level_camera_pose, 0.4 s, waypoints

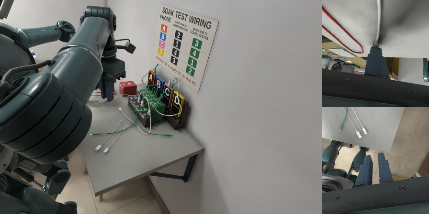R -123 295 476, 4 100 6, 84 0 -55, 13. L -382 584 889, -63 77 9, -9 4 -99, 0. Base. Camera 606, 8 55 83, 99 -14 0
R469574369504600506584500445013 L405646472437577509491504401000 B500500500

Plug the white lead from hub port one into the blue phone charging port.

L405646473437576516491513401013
